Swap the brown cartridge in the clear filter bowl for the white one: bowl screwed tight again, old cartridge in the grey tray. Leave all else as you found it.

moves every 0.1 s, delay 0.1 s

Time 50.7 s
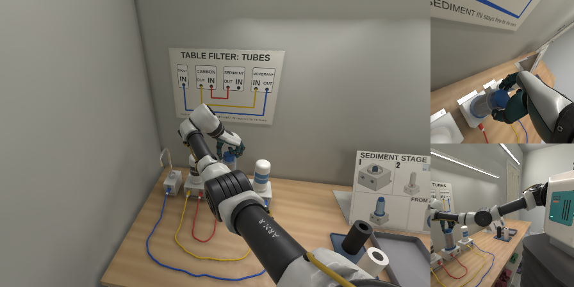C534 R514625416500600500596500527052t515513624i524580625m507580625r490540566l479539560e508589329 E464533

hold
hold
hold
Rt500510500i500490500m500491500
Rt500512500i500488500m500488500
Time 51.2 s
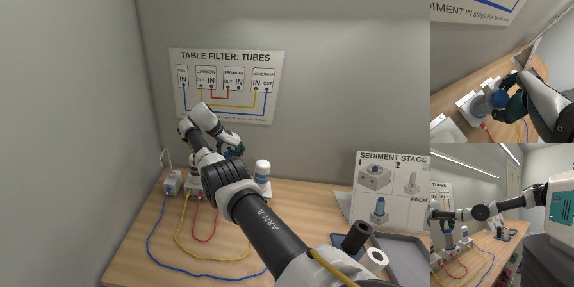C534 R514625415500600500598500517052t515513624i524580625m507580625r490540566l479539560e505581331 E464533

Rt500508500i500492500m500492500
R500498498500498500500t501511498i499496499m499496498r500500499l500501499
R500498498500491500500t502528491i498488496m499489495r500500497l501500498
R500498497500483500500t504543483i498480494m499481492l501500497
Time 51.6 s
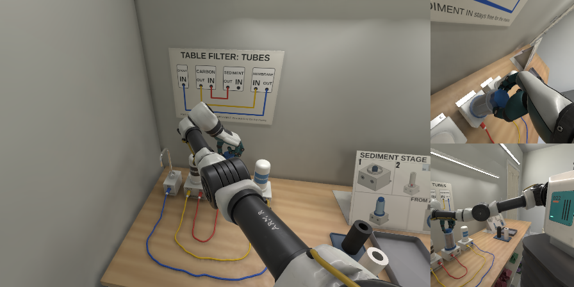C534 R514625416500600500598500522038t516520624i523573625m506574625r490540565l479539559e506584331 E464533

R500497497500477500500i498479494r500500497l501501497
R501497498500470500500t504542482i498476493m500478492r500500497l501500497
R501497498500463500500i497476493r500500497l501500498
R501497498500456500500t504542482r500500497l500500498
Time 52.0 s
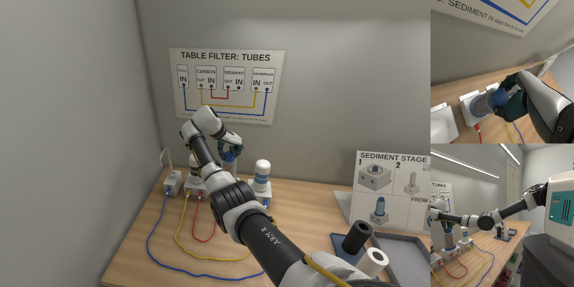C534 R514625415500600500586500552036t516522624i525573625m506573625r490540562l479539556e511596327 E464533

R500497499500449500500r500500497l500500498
R500497499500444501500t503539485i497478494m499480493l500500498
R500497499500442501500t503538485i497479494m499481493r500501497l500501498
R500498499500441501500t502536487i497480495m500482494
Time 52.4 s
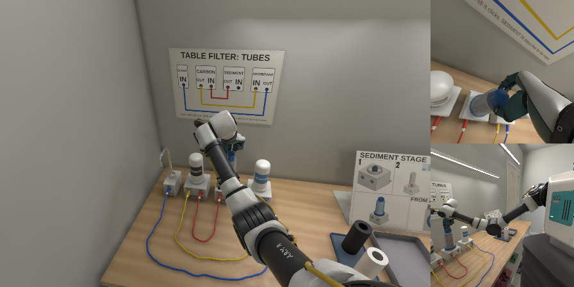C534 R514625415500600499531501595036t516522624i524573625m506573625r490540559l479539553e524609322 E464533

R500498499500441501500t502534488i498481495m500483494l500501499
R499497499500441501500r500501499l500501499
R499497499500443501500t502533489m500484495
R499497498500447501500t501532489i497482495r500501499l500501499
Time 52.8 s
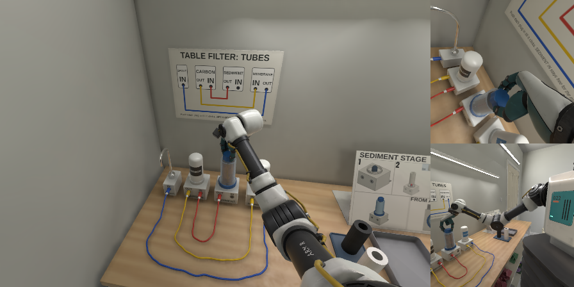C534 R514624415501600500453501588036t516522624i524573625m506573625r490541557l478541552e542608323 E464533

R499497498500452502500r499501499
R499498499500456501500
R499497499500462501500t502533488r499501499
R499497498500471500500t502535488i498481495m500483494
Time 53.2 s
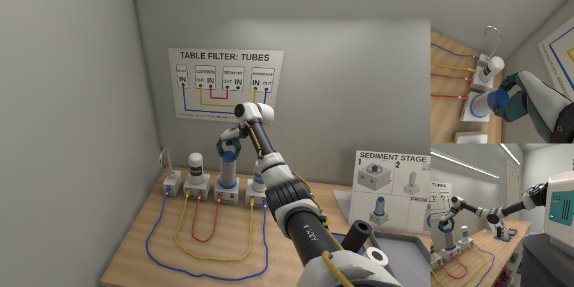C534 R514624415500600500409500542036t515521624i523572625m506573625r490542556l478542551e543597330 E464533

R499497498500477500500
R499497498500482500500t503537487r500501500
hold
hold
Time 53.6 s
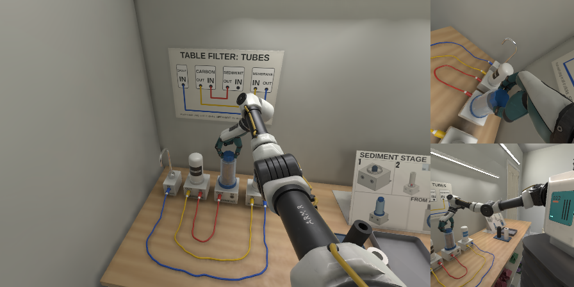C534 R514624416500600499401500513036t515521624i524572625m507573625r490543556l478542551e535582336 E464533

Rt502536487
R499497497501500500500
hold
hold
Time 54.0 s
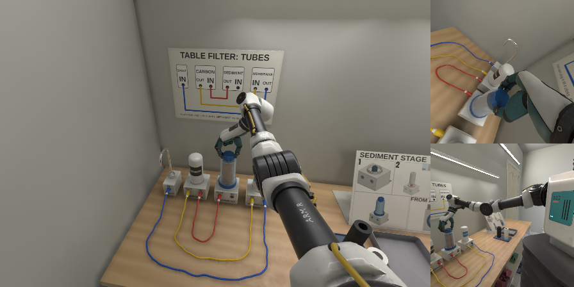C534 R514624415500600500401500512036t515521624i524572625m507572625r490543556l478542551e534580337 E464533

Rt502530490i498485496m499486495
R499497497500502500500t500513498i499494499m500494499
R499498498500506500500t500499500i500501500m500501500
R499498498500512500500t500498500i500503500m501503500
R500498498500520499500t500497500i500505500m500505500
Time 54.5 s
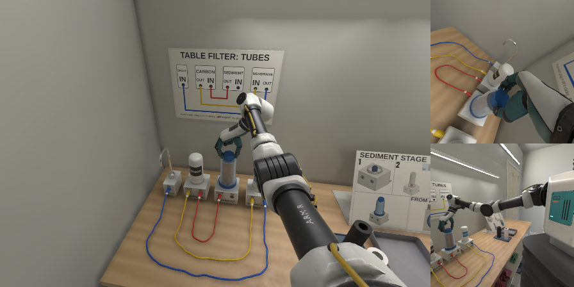C534 R514624415500600500401500515038t515519625i524572625m506573625r490543556l478542551e535582336 E464533

R500498497500527499500t501493499i500509500m500508500r500498504l500499503
R500498496500535500500i500505500m500505500r500499503
R500498497500542500500t501496500r500498507l501498506
R500499498500548500500t500501500r500500504l500499503
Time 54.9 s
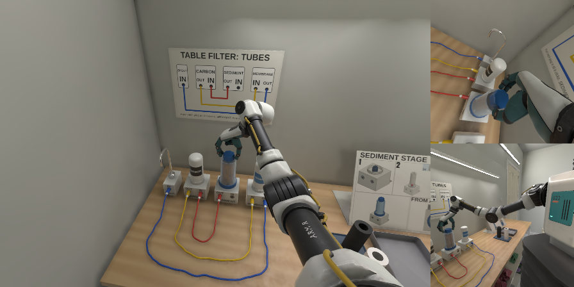C534 R514624415501600500412501547052t515513624i524580625m507580625r490542558l478541553e544596330 E464533

R499499498500552500500r500500504l500500503
R499499498500554500500r500500502l500500502
R499498499501555500500r500500502
R499498499501555500500r500500502
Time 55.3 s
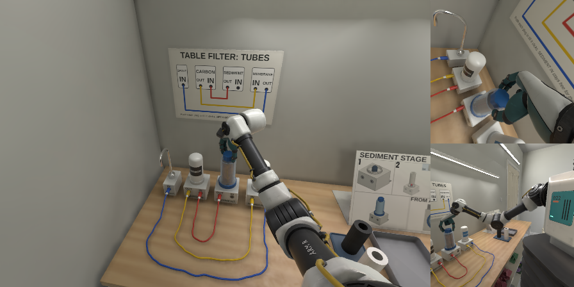C534 R514624415500600499463501593052t516513624i524580625m507580625r490541563l478540557e543608323 E464533

R499499499500556499500r500500502l501500501
R500498499499556499500r500499501
R499498498499556499500r500499501
R499498498500553499500l500499501
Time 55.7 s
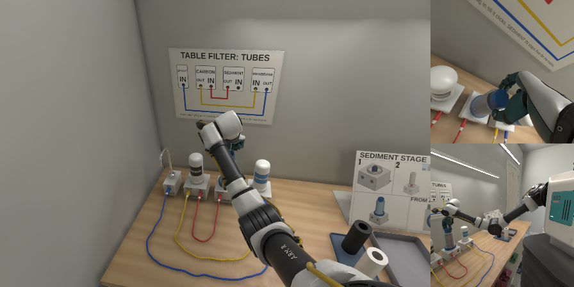C534 R514624416499600500546500589052t515513624i524580625m507580625r490541565l479540559e521607323 E464533

R499498498499548498500
R500498498499543498500
R500497497499535499500
R500497497500528500500
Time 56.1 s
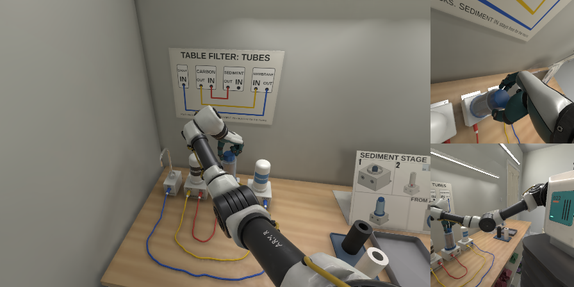C534 R515624416500600500587500549052t515513624i524580625m507580625r490540566l478539559e511597327 E464533

R500497498500523500500
R500498498500515500500
hold
R500498497
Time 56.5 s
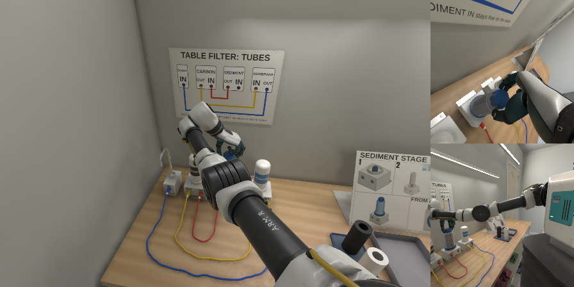C534 R514624416500600500598500518052t515513624i524580625m507580625r490540566l478539559e506581331 E464533

hold
hold
Rt500509500i500491500m500491500
Rt500512500i500488500m500488500
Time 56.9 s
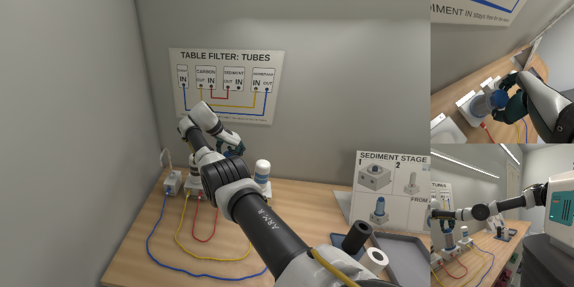C534 R514624415500600500598500517049t515515624i524578625m507579625r490540566l478539559e505580331 E464533

Rt500508500i500492500m500492500
R499498497500498499500t500508499i499497499m499498499r500500499l501500499
R499498497500491500500t502525493i498490497m499491496r500500497l501501498
R499498497500483500500t504540485i497481494m499483492l501501497
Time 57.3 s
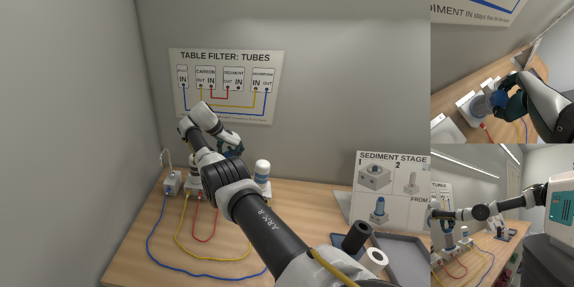C534 R514624415500600500598500519039t516520624i524574626m506574625r490540566l479539559e505581331 E464533

R500498497500477500500t503539484i498478494m499480492r500500497
R501498498500470500500t503541483i498475493m500478492r500500497l501500498
R501497498500464500500t502540483l500500498
R501498498501456500500m500478492r500500497l500500498
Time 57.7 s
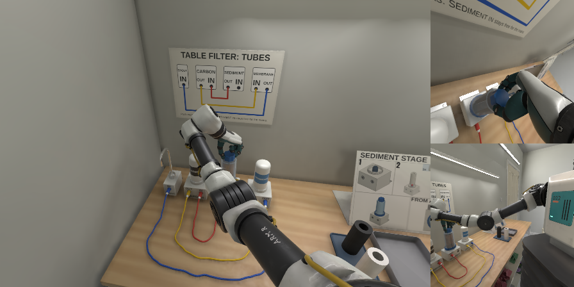C534 R514624415500600499585500552036t517523624i525573625m506573625r490540562l479540556e510595327 E464533

R500498498500449500500l500500498
R500498498500444500500t502540484i496478494m499479492r500501497l500501498
R500498499500442500500t501538484l500501498
R500498499500441501500t501537486i496479495m499480493r500501497l500501498
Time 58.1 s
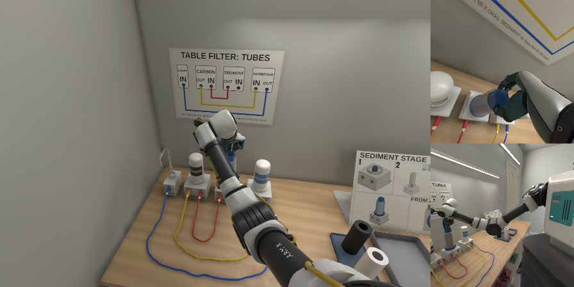C534 R514624415501600500532500595036t517523624i525573625m506573625r490541559l479540553e524609322 E464533

R500498498500441501500t501536486m499481493r500501498l500501498
R500498498500442501500t501536487i498480495
R500498499500444501500t501535487r500501499
R500498499500447501500t501534488m501482494r500501499
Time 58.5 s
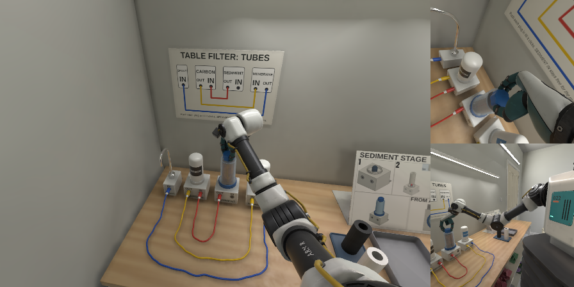C534 R514624415501600500454501589036t516523624i524573626m505573625r490542557l478541551e542608323 E464533

R500498499500451501500t500533488i497481495
R500498499499455501500i497482495m500483494r499501499
R499498499500462501500t500532489
R499498499500471501500m500484494
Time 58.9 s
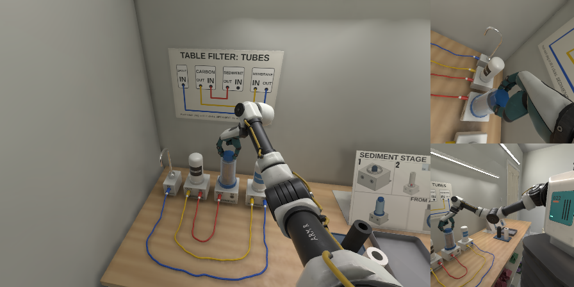C534 R514624415500600499409501542036t516522624i524573625m506573625r490543556l478542551e543596330 E464533

R499498499500477500500
R499498498500483500500
R499498498501490500500t500534488m500484494
hold
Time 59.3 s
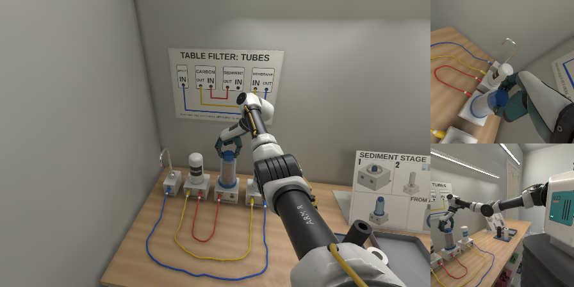C534 R514624416500600500401500514036t516522624i524573625m506573625r489543556l478542551e535582336 E464533

hold
Rt500535487i498481495m499483494
Rt500529491i498485496m499486496
Rt500511498i499494499m500495499
R499498498500501500500t500499500i499501500m501501500
R499498498500506500500t500497500i500503500m501503500
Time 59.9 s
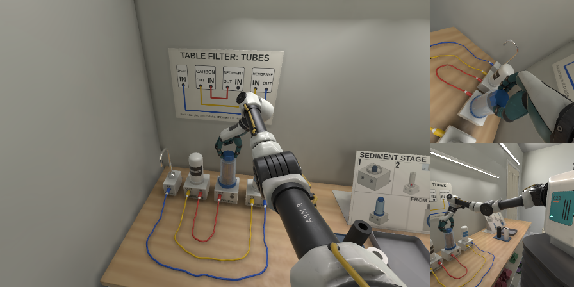C534 R514624416500600500401500512037t516521624i525573625m506573625r489543556l478542551e535580337 E464533

R500498498500512500500t500496500i500505500m500505500
R501499498500520500500t499493500i500509500m500508500r500499502l500499501
R500498497500527500500i499505500m500504500r500498506l501498505
R500498497500535500500t499497500i499502500m500502500r500499505l500499504
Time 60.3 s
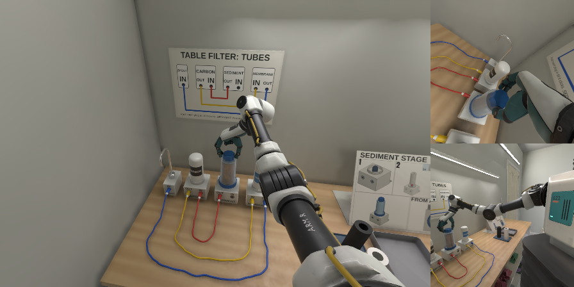C534 R514624415500600500405500531050t516515624i524580626m507579625r490542557l478541551e539589333 E464533

R500498497500542500500r500499503l501499503
R499499498500548500500t500501500i500499500r501498503l501498503
R499498498500552500500t500501500r501498504l501498503
R498498498500554500500
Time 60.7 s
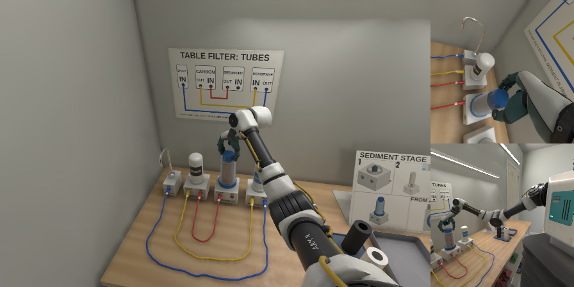C534 R514624415500600500438500579052t515513624i524580625m507580625r490540562l479539556e546603326 E464533

R499498499500556500500r500500502
R499499499500556500500l500501501
R499498499500556499500r500501501
R499498498500556499500l500501501
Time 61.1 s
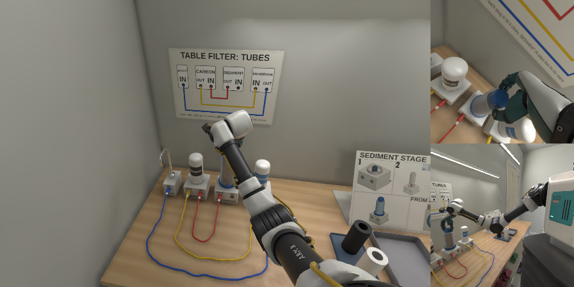C534 R514624415499600500518500598052t515513624i524580625m507580625r490539565l479539559e531610322 E464533

R499498498500556499500
R499498498499553499500
R499498498499548498500
R499497498499543498500
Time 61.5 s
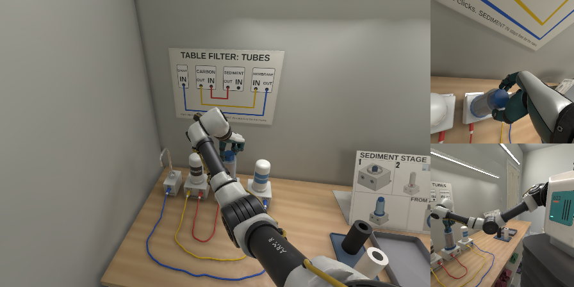C534 R515624416499600500574501567052t515513624i524580625m507580625r491540566l479539559e517604324 E464533

R499498498500535499500
R500497498500528500500
R501498498500523500500
R500497497500515500500
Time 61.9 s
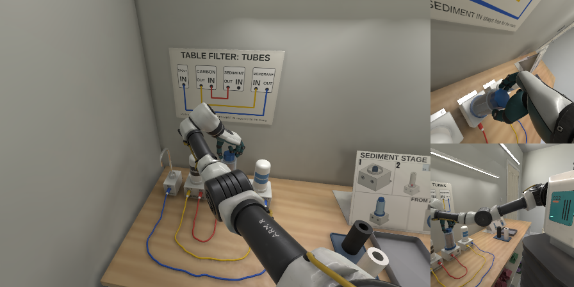C534 R515624415500600500596500527052t515513624i524580625m507580625r491540566l479539559e508589329 E464533

hold
hold
R500498498500500500500
hold
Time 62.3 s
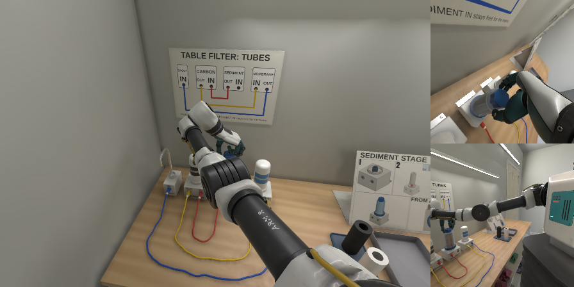C534 R514624415500600500598500518052t515513624i524580625m507580625r491540566l479539559e506581331 E464533

hold
hold
Rt500510500i500490500m500490500
Rt500512500i500488500m500488500
Rt500501500i500498500m500498500
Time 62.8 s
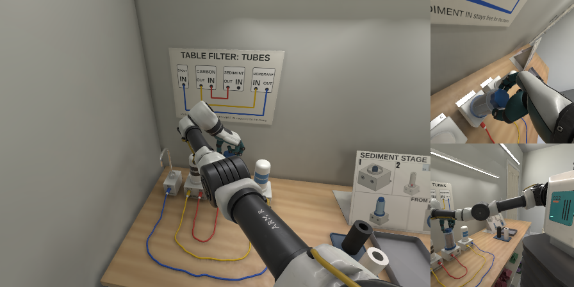C534 R514624416500600500598500518043t515517625i524575626m507576625r491540566l479539559e505580331 E464533

R500497497500498500500t501512498i499496499m499496498r499500499l500500499
R500498497500491500500t502529491i498488497m499488495r499500497l500500498
R500498497500483500500t504544483i498479494m499480492l501500497
R501497497500477500500t504541483i498479494m500480492r500500497
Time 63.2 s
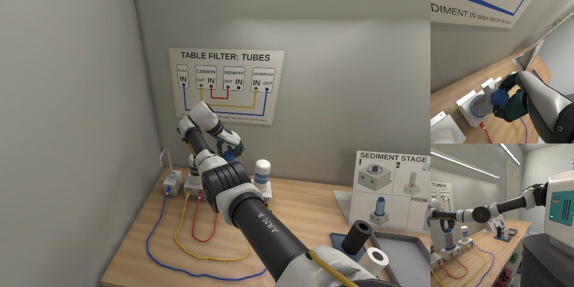C534 R514624415500600500597500525038t516521624i523574625m506574625r490540564l478539558e506584330 E464533

R501497498500470500500t504542483i498476493m500477492r500500497l501501497
R501497499500463500500
R501497499501457500500t503542482r500500497l500501498
R500498499501449500500t503542482m499479492r500501497l500500498
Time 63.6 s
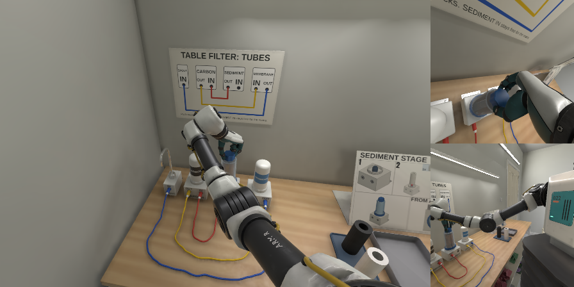C534 R514624415500600499577500563036t516522624i525573625m506573625r490540561l479540555e513599326 E464533

R500498499500443500500t503539485i497479494m499481493l500500498
R500498499500441500500t502537487i497481495m499482494r500501498l500501498
R500498499500442501500t502535487m500483494r500501498l500501498
R500498499500441501500t502534488i498482495
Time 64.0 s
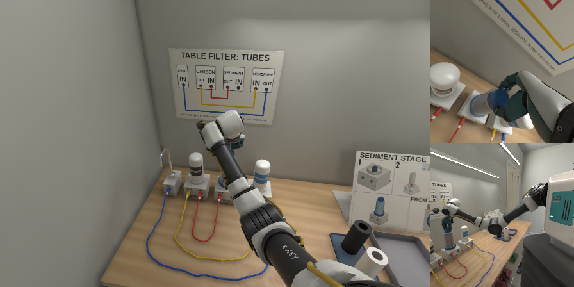C534 R514624415501600500511500599036t516522624i524573625m505573625r490541558l478541552e529610322 E464533

R499498499500443501500t501533489m500484495r500501499l500501499
R499498499500445501500i498483496r500501499
R499498499500447501500
R499498499500450501500
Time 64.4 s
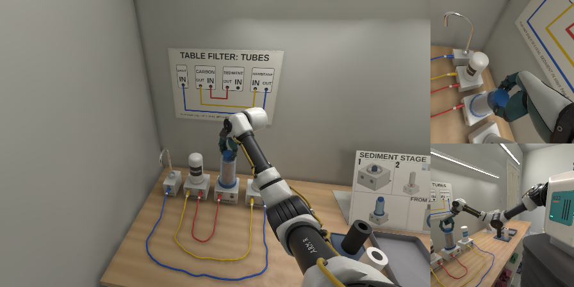C534 R514624415501600500439501579037t515521624i524573625m505573625r490542556l478542551e544606324 E464533

R499498499500453501500
R499498499500461501500
R498498498500471501500
R499498498500478500500
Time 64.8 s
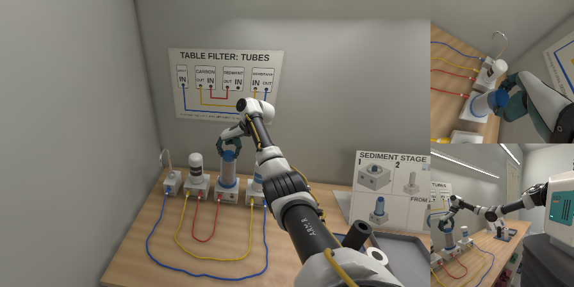C534 R514623416500600500405500531037t515521624i524573625m505572625r490542556l478542551e541592332 E464533

R498498498500483500500
hold
hold
hold
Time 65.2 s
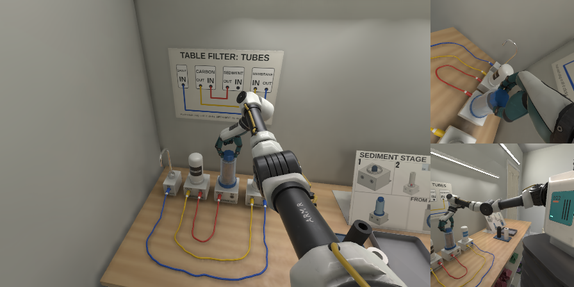C534 R514623416500600500401500513037t515521624i524572625m505572625r490542556l478542551e534580337 E464533

R500498497500500500500
hold
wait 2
R498498497t500529491i498486496m501487495r500501500
R498498498501502500500t500512498i499494499m500494499
